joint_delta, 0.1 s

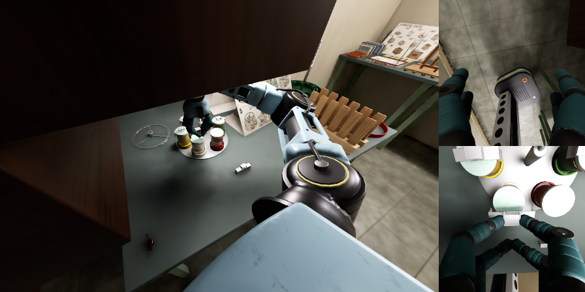R joints 71 65 -55 105 -93 109 -30, 453 -320 150, -1 1 -100, -39 -92 0, 16, tips 18 -16 130, 19 16 131, -19 6 127, -19 -5 127. L joints 88 133 -78 130 -82 97 -33, 204 498 132, 0 0 -100, 87 -50 0, 112, tips 19 66 131, 19 -66 131, -19 -66 131, -19 66 131. Torso joints 593. Base. Head -47 46. Camera 107 -58 515, 47 -51 -72, -73 -68 0

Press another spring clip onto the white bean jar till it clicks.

R504490484482483487480485t500514495i500478490m500489493r500511493 L500501498501499498499500 T501 B500500500 E501500
